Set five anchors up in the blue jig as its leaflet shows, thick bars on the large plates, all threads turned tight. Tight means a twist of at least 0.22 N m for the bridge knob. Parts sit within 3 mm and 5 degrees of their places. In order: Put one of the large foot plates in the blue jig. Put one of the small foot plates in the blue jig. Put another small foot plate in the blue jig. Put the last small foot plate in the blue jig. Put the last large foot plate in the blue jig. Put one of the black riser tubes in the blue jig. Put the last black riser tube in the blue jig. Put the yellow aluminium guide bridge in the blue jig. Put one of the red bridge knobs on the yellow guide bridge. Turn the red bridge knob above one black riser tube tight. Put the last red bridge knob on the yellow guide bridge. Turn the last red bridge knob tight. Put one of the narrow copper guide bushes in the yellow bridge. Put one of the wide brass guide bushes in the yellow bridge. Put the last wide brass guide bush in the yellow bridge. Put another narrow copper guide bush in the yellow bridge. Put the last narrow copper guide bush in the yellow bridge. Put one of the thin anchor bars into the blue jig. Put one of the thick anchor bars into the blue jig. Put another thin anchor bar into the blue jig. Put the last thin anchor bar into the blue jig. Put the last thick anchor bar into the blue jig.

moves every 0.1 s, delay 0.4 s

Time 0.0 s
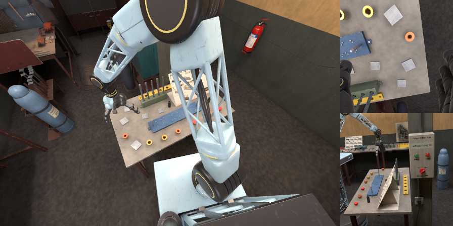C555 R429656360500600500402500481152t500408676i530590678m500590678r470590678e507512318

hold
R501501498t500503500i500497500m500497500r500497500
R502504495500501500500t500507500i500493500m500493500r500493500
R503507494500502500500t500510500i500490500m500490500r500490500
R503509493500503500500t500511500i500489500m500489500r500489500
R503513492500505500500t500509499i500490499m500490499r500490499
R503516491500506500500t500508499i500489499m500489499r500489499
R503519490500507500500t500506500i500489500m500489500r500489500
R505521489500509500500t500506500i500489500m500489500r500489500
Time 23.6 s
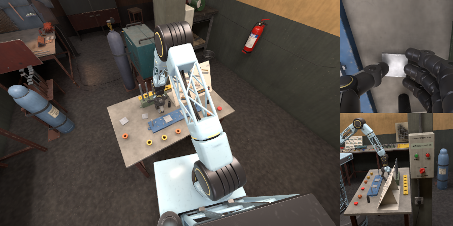C555 R482720418500600500470500595026t500475675i530524678m500524677r470524678e504551364

R526467488500494500500
R533478484500494500500
R540494481500494500500
R545505479499494500500
R543512479499494500500
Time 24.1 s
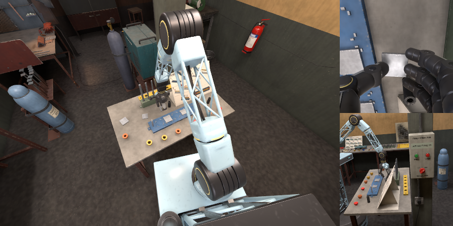C555 R487708415500600500467500594026t500475675i530524678m500524677r470524678e509541358

R536515482500495500500
R525516487500497500500
R515513493
R507507497
hold
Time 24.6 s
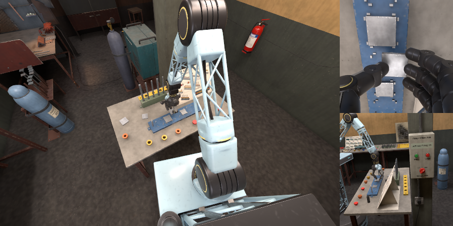C555 R507705405500600501456499590026t500475675i530524678m500524677r470524678e524533355

hold
hold
R500503501
R500506500
R500506500
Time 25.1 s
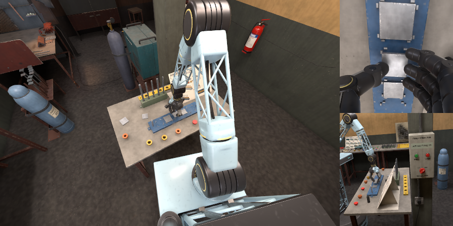C555 R515711401500600501454499589026t500475675i530524678m500524677r470524678e528535358

R499505500
R500505500
R500505500
hold
hold
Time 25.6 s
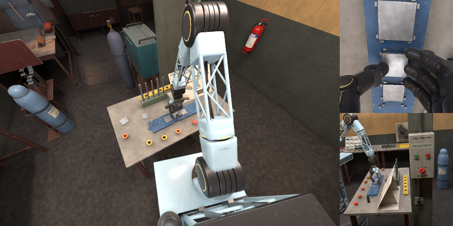C555 R515713401500600500454500589026t500475675i530524678m500524677r470524678e527537360

R500500500
hold
Ri500495499
Rt500506498i500497499m500498499r500497499
R500499500t500500499i500501500m500501500r500501500
Rt500496501i500503501m500503501r500503501
R500498500i500504501m500504501r500504501
R497489500t500496501
R492480500500501500500i500502500m500501500
R476476500500503500500t500499500
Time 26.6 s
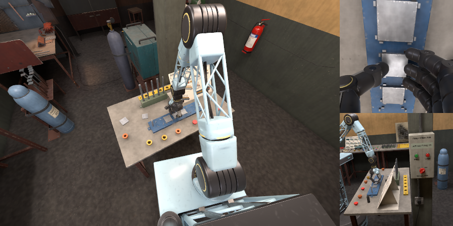C555 R515715401500600500454500589026t500474675i530524678m500524677r470524678e527538361

R460479500499505500500
R445484501499506499500
R438489501500507499500
R435493501500508500500
R435497500500509500500
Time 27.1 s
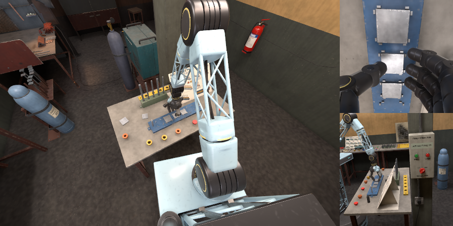C555 R512709401500600501455499589033t500471676i530527678m500527678r470527678e525534356

R435501500500509500500
R436506500500508500500
R442514500500507500500
R451521501500506501500
R467522501501504501500
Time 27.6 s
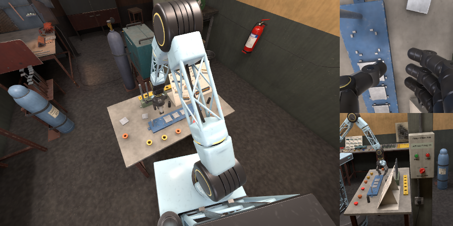C555 R478702402500600500469500595033t500471676i530528678m500527678r470527678e503534349

R483520500
R494512500
R499504500500500501500
hold
R501499500
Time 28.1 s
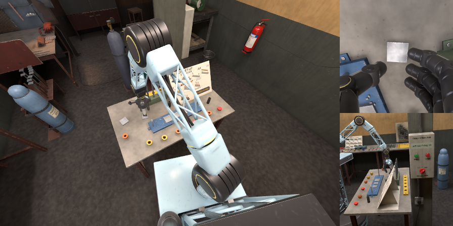C555 R450710403501600500481501598033t500471676i530528678m500527678r470527678e484546348

hold
hold
R500505500
R500510500
R500513500
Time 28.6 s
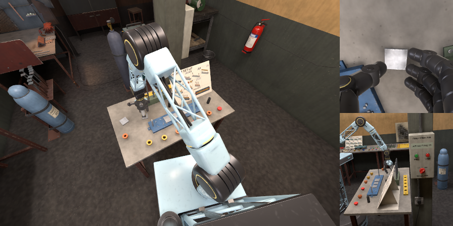C555 R448713403500600500481500598033t500471676i530528678m500527678r470527678e482548349

R500513500
R500512500
R500510500
R500506500
R501503499
Rm500501501
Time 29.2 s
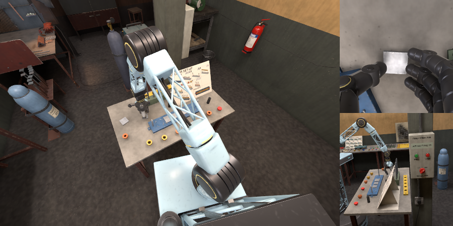C555 R448718403500600500481500598033t500471676i530528678m500527678r470527678e481551351

hold
Rt500501501i500498500m500500501r500497500
R501502499t500504501i500494500m500496501r500494500
R501500499t500508501i500491500m500492501r500490500
Rt500511500i500494500m500489500r500494500
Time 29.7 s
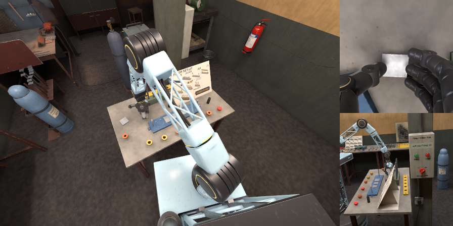C555 R448720403500600500481500598033t500471675i530528678m500527678r470528678e481553352

Rt500506499i500500499m500493499r500498499
Rt500502499i500501499m500492499
Rt500507497i500495498m500496498r500494498
Rt500511496i500492499m500493498r500492498
Rt500515495i500491498m500491497r500490498
R500502499r500490497
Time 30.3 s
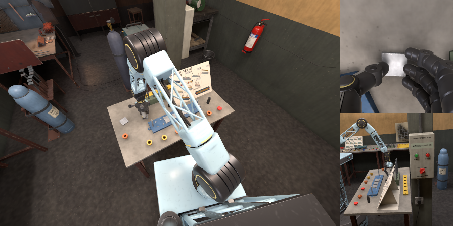C555 R448720403500600500481500598025t500475677i530523679m500523679r470523679e481552352

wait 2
R503491500
R507481501500498500500
R520476504500496500500
R534478506500494500500
R545485506500492500500
R549491502500490500500
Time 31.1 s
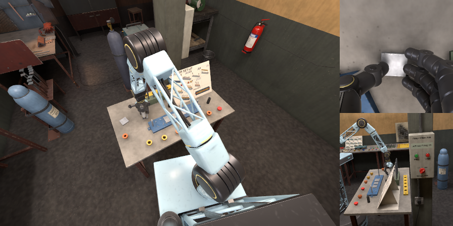C555 R448719403500600500481500598025t500474677i530522679m500523679r470522679e481552351

R545496487499490500500
R536496473499490500500
R526497460500491499500
R518499456500492499500
R512504464500494499500
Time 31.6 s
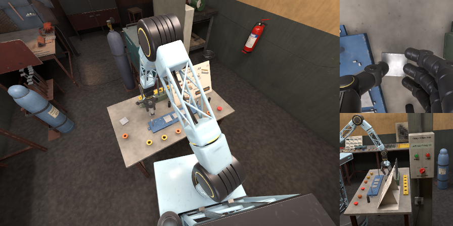C555 R466709405500600501469499595025t500474677i530522679m500522679r470522679e496542352

R508507477499497500500
R504505489499499500500
hold
hold
hold
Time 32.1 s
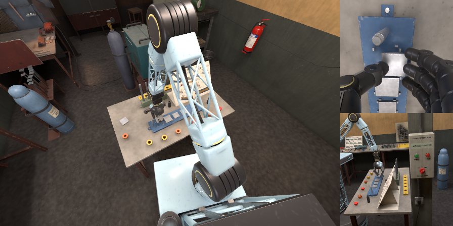C555 R480709386500600501454499589025t500474677i530522679m500522679r470522679e502534348

R500503500
R499506500
R499506500
R500505501
R501505500
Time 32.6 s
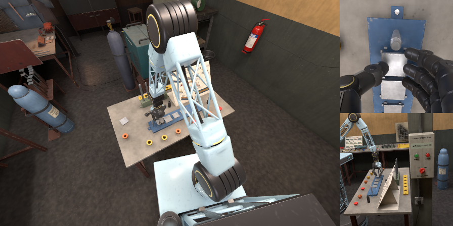C555 R481711383500600500453500589025t500474677i530522679m500522679r470522679e502534348

R500505500
R500503500
hold
hold
Rt500513495i500493497m500493497r500492497
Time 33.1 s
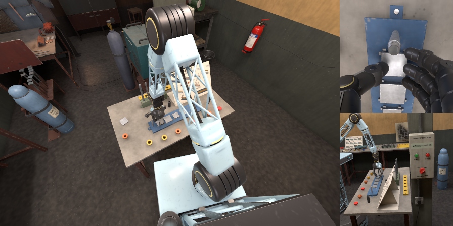C555 R481714383500600500453500589025t500474677i530522679m500522679r470522679e501536350

Rt500504497i500500498m500500498r500499498
Rt500495499i500507499m500507499r500507499
R500498500t500491500i500510500m500510500r500510500
R499489501t500490500i500510501m500510501r500510500
R496481502500499500500t500493500i500506500m500506500r500506500
R487478509500497500500t500497500i500502500m500502500
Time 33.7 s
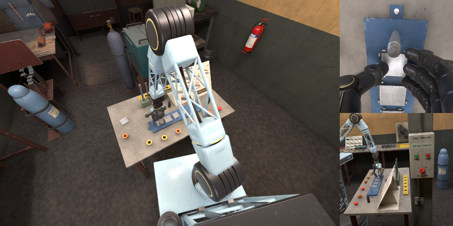C555 R481715383500600500454500589025t500474676i530522678m500523678r470522679e501537350

R477479518500494500500
R465485528500492500500
R456490531500490500500
R448494525500489500500
R445495515500489500500
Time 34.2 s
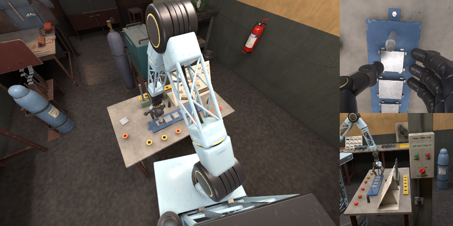C555 R478708385500600500452500588044t500465676i530533678m500533678r470533678e502533347

R444495499500491500500
R444495487500494500500
R445498480501497500500
R445501479
R444506485
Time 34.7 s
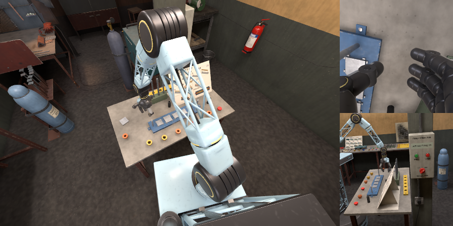C555 R454702398500600500436501577044t500465676i530533678m500533678r470533678e495538348

R444511492500500501500
R450516498
R459519501
R473519502
R486517502
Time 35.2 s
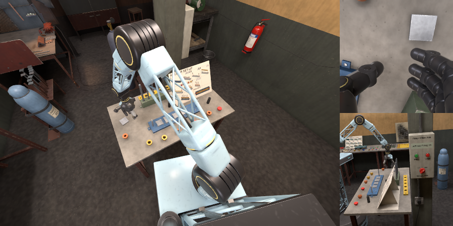C555 R424702390501600500432500573044t500465676i530533678m500533678r470533678e478544342

R495510501
hold
hold
hold
hold
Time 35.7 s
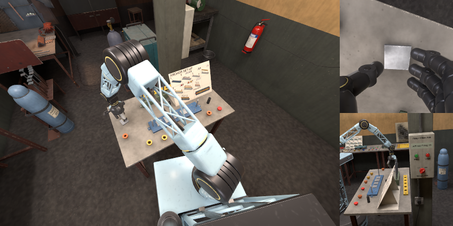C555 R405712390501600500432501573044t500465676i530533678m500533678r470533678e466558342

hold
R501505501500501500500
R501510501
R501514501
R500514500
R500513500
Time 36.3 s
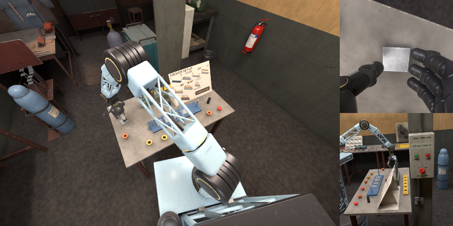C555 R404713390500600500432500573044t500465676i530533678m500533678r470533678e466558342

R500510500
R500505500
hold
hold
R501502499t500504500m500497500
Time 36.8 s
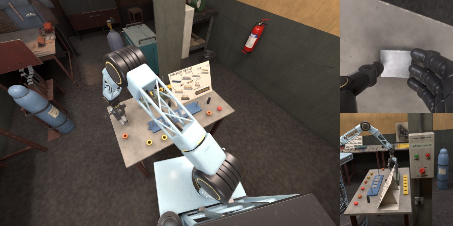C555 R404719390500600500433500574044t500465676i530533678m500533678r470533678e464563344

R501500499t500507500m500500501
Rt500510500
Rt500502500i500499500m500498500r500499500
R500501500t500506498i500495499m500494498r500495499
Rt500509497i500492499m500491498r500492499
Rt500511496i500492498m500491498r500492498
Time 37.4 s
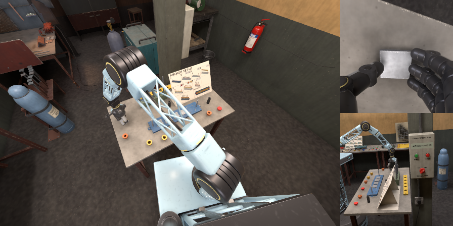C555 R404720390500600500433500574043t500466676i530533678m500533678r470533678e463563344

Rt500510497i500494499r500494499
hold
hold
R505491501
R512481502
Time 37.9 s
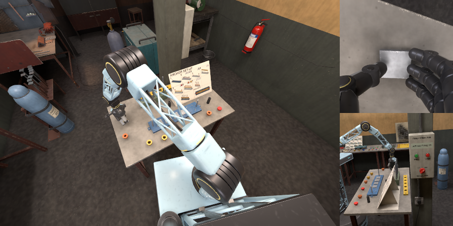C555 R404719391500600500433500574035t500471675i530529678m500529677r470530677e464563344

R526473506500501500500
R541473508
R551475511499502500500
R557478512499503500500
R560482512500503500500
R561486512500503499500
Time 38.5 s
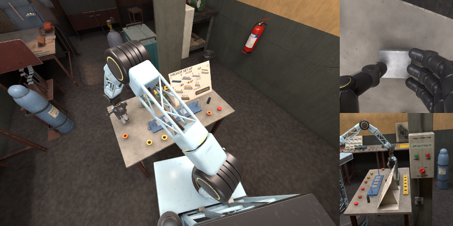C555 R410713392500600500433500574035t500471675i530529678m500529678r470529678e468556344

R561490513499503499500
R561493514499504499500
R562495513500504499500
R562496512500504500500
R561497513500504500500
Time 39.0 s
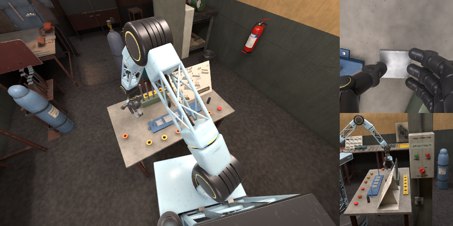C555 R440703397499600501437499577035t500471675i530529678m500529678r470529678e487541346

R562499514499504499500
R561500513499504499500
R562500512500504500500
R562501513500504500500
R562502513500503499500
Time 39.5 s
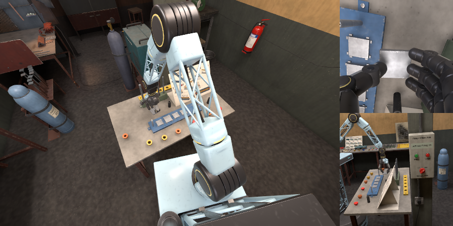C555 R474701404499600500443499582035t500471675i530529678m500529678r470529678e506534351

R561503513500503499500
R561503513500504500500
R562505513500504500500
R561507512500503500500
R556509511
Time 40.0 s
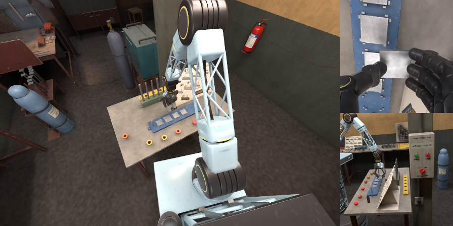C555 R507702411500600500448500586035t500471675i530529678m500529678r470529678e525533356

R549511510500502500500
R535514507
R520513504
R509508501
R502502501501500499500
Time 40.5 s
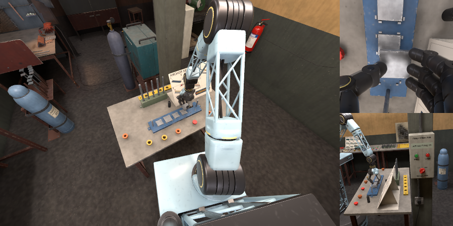C555 R539705417500600500453500588035t500471675i530529678m500529678r470529678e546536361

R500499500
hold
hold
hold
R499502500
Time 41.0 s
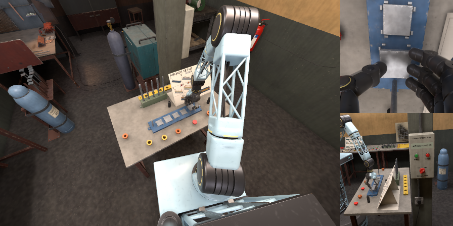C555 R550711419500600500454500589035t500471675i530529678m500529678r470529678e553541364

R499505500
R500505500
R500504499
R500504499
R500505500
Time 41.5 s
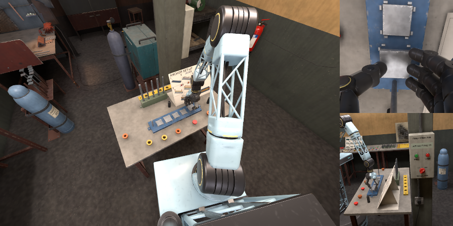C555 R550711419500600500454500589035t500471675i530529678m500529678r470529678e552541364

hold
hold
R500500500
hold
R500501500
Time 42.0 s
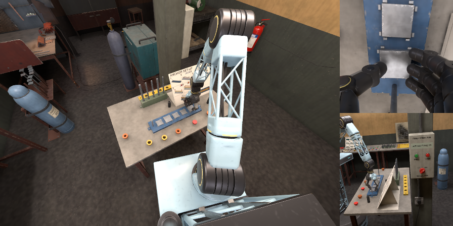C555 R550714419500600500454500589035t500471675i530529678m500529678r470529678e552543366

R500500500t500504499i500500499m500499500r500499500
Rt500492500i500509500m500508500r500509500
Rt500483500i500515500m500515500r500514500
R501498500t500482501m500516501r500515501
R502490501m500510500r500509500
R505480502
R515473507
R528472513t500499500
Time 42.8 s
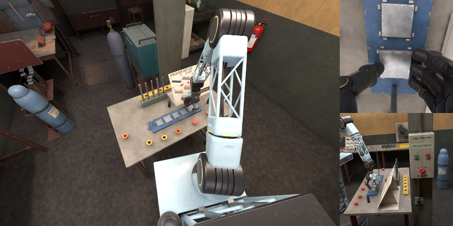C555 R550714419500600500454500589052t500463676i530538678m500538678r470538678e552543366

R542477520
R551484523
R554490525
R554493525500499501500
R550497523
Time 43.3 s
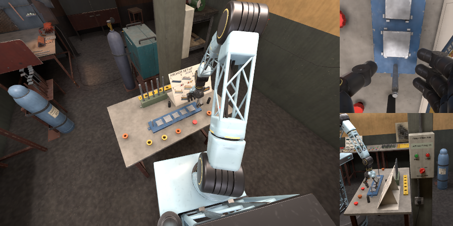C555 R559703423500600500454500589068t500453676i530544678m500545678r470544678e556537361

R544500520
R532505514
R520507509
R510505504
hold
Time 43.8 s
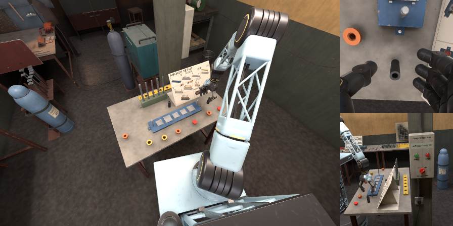C555 R586698436499600500453500588068t500453676i530544678m500545678r470544678e574542361

hold
hold
R497505500t500502499i500499500m500498500r500499500
R496511500t500506499i500495500m500495500r500495500
R497518499t500509500i500492500m500491500r500492500
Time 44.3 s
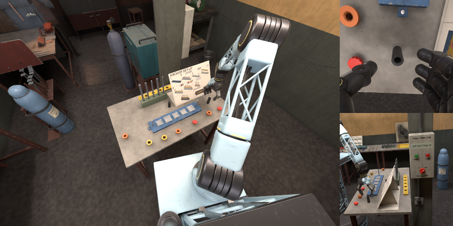C555 R594700439499600500453500588068t500453676i530544678m500545678r470544678e580547363

R499522500t500511500i500489500m500489500r500489500
R500519500t500512500i500488500m500488500r500488500
R500513500t500512500i500489500m500488500r500488500
Rt500512500i500489500m500488500r500488500
R500501500t500512500i500489500m500488500r500489500
